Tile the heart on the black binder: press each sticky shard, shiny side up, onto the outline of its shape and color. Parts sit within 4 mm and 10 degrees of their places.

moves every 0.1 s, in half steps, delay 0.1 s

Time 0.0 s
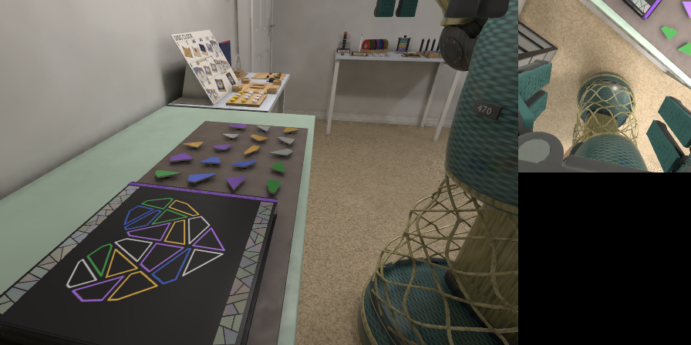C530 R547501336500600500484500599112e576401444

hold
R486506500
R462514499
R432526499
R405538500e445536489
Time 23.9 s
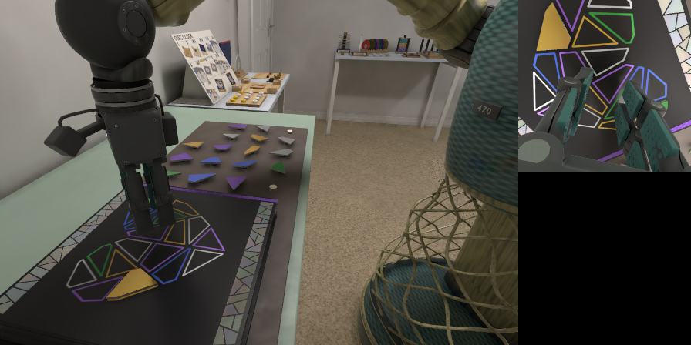C530 R465560331499600500445500584038e526457424

R544502615500478498500e510460610
R543502617500480498500e514466611
R543502617502480498500e516472609
R544506615502478498500e520478608
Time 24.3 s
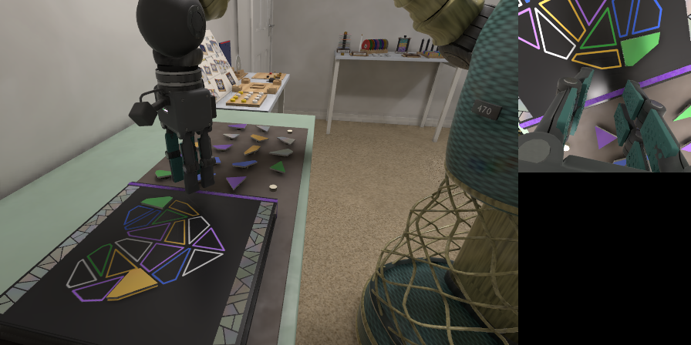C530 R474560355499600500433500574038e528448448

R542506614500478498500e524482608
R541508616500480498500e526488608
R541510616502480498500e528492607
R543512617502480498500e532496607
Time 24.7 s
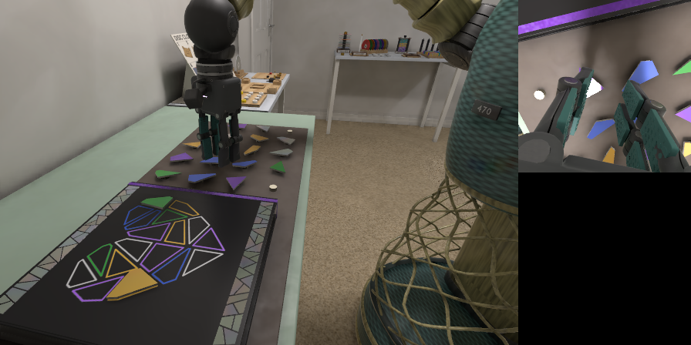C530 R483562380500600499422500563038e533444472

R544512615500480498500e536500608
R539512606500480500500e537504600
R534514593502482500500e534508583
R525512568502488498500e526508560
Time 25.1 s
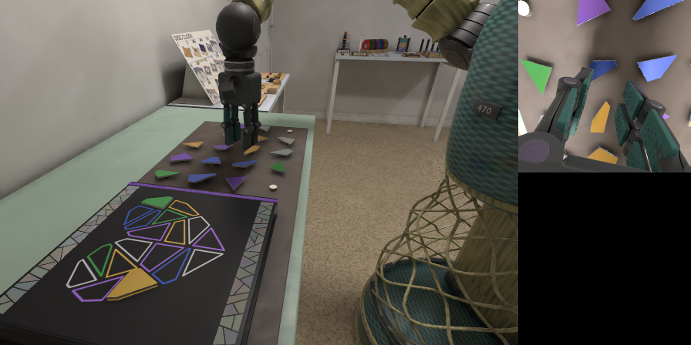C530 R492564404500600499414500550038e541444495

R517510543502492498500e515508536
R507506521
hold
hold
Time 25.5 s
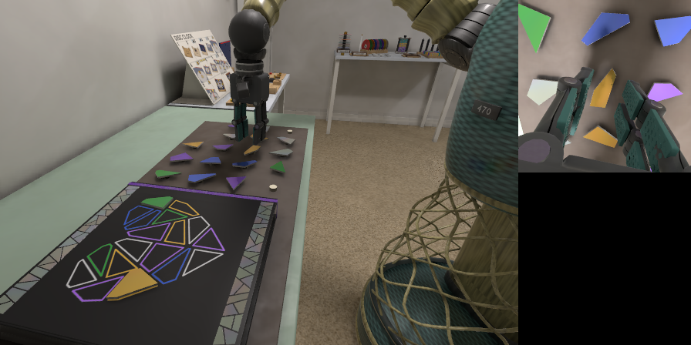C530 R496566415500600500410500544038e545445504

hold
R500524498
R501548496
R500546498
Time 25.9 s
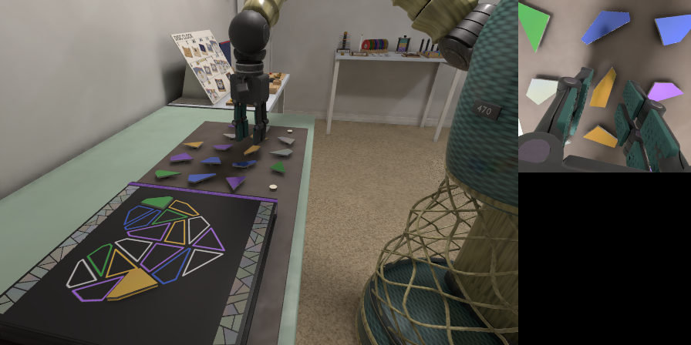C530 R496567415500600500410500544038e544446503

R500526498
R502510500
hold
hold
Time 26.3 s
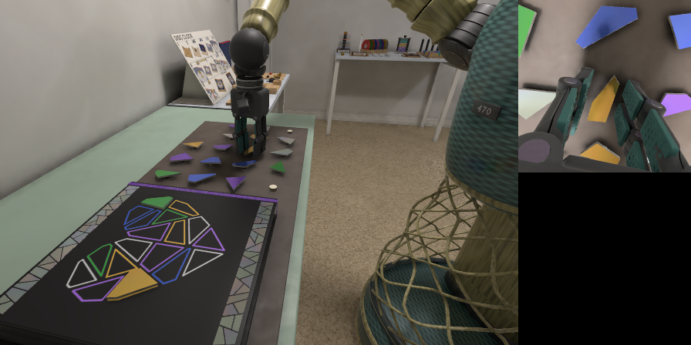C530 R496575415500600500410500544038e541448501

R500498500500500500481
hold
hold
hold
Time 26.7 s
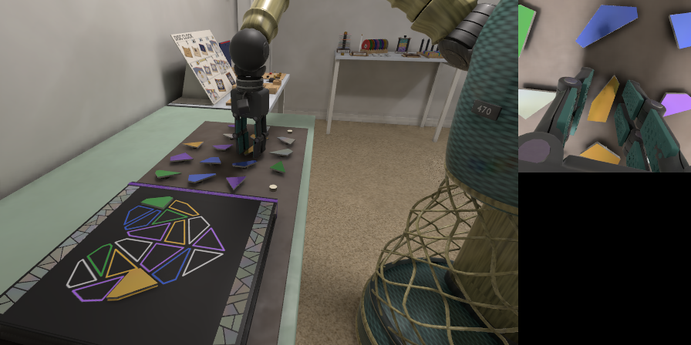C530 R496575415500600500410500544038e542448501

hold
hold
hold
hold
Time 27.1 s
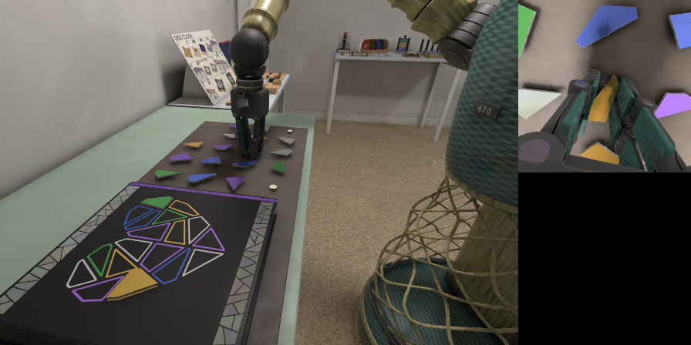C530 R496575415500600500410500544023e542448501

R500494498
R500468498e512492514
R500442500e521484521
R502454500
hold
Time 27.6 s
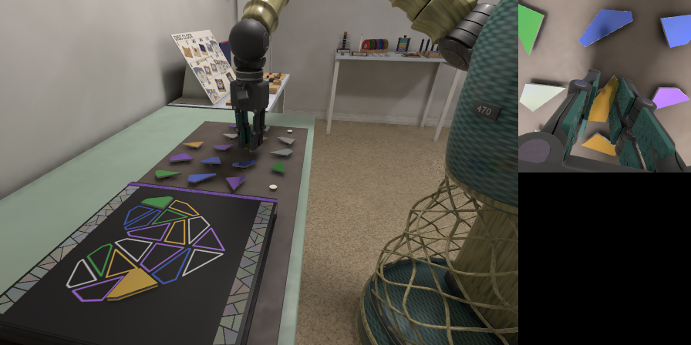C530 R496569415500600500410500544023e544446503

hold
hold
R493484475500484500500
R483470445500466500500
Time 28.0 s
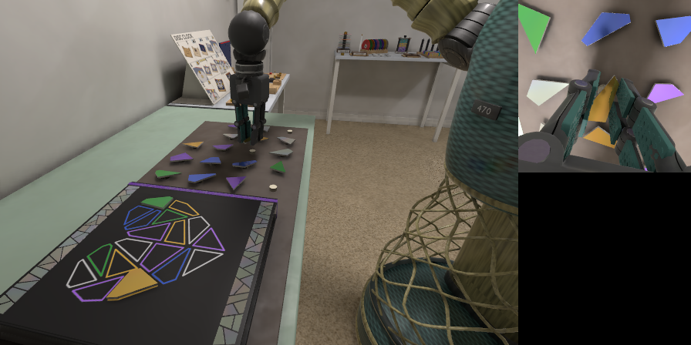C530 R496567415500600500410500544023e545445504

R471476414500448500500e463512445
R464488392500434500500e449528429
R459490382500426500500e444534418
R459488380498426502500e448536417
